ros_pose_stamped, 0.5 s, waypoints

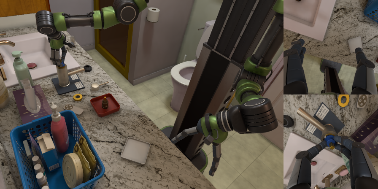R 620 -469 153, 5 6 -100, 76 65 8, 15, tips 0 -17 144, 12 16 146, -12 14 146. L 478 299 215, 34 0 -94, 24 -97 9, 126, tips 0 75 145, 12 -74 147, -12 -74 147. Base. Camera 885 431 776, -52 -53 -67, -78 61 13
right_pose: {position: {x: 0.6197, y: -0.4689, z: 0.1527}, orientation: {x: 0.419, y: 0.907, z: 0.041, w: 0.011}}
right_gripper: {position: 0.0146}
right_thumb: {thumb_x: 0.0000, thumb_y: -0.0167, thumb_z: 0.1439}
right_index: {index_x: 0.0115, index_y: 0.0158, index_z: 0.1464}
right_middle: {middle_x: -0.0115, middle_y: 0.0142, middle_z: 0.1461}
left_pose: {position: {x: 0.4781, y: 0.2993, z: 0.2155}, orientation: {x: 0.976, y: 0.128, z: 0.173, w: 0.024}}
left_gripper: {position: 0.1261}
left_thumb: {thumb_x: 0.0000, thumb_y: 0.0752, thumb_z: 0.1454}
left_index: {index_x: 0.0115, index_y: -0.0741, index_z: 0.1465}
left_middle: {middle_x: -0.0115, middle_y: -0.0741, middle_z: 0.1465}
base: {forward: 0.0000, left: 0.0000, turn_left: 0.000}

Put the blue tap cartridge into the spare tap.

right_pose: {position: {x: 0.6204, y: -0.4668, z: 0.1938}, orientation: {x: 0.406, y: 0.913, z: 0.044, w: 0.014}}
right_gripper: {position: 0.0637}
right_thumb: {thumb_x: 0.0000, thumb_y: -0.0463, thumb_z: 0.1451}
right_index: {index_x: 0.0115, index_y: 0.0416, index_z: 0.1464}
right_middle: {middle_x: -0.0115, middle_y: 0.0416, middle_z: 0.1460}
left_pose: {position: {x: 0.4787, y: 0.2993, z: 0.2153}, orientation: {x: 0.976, y: 0.128, z: 0.173, w: 0.024}}
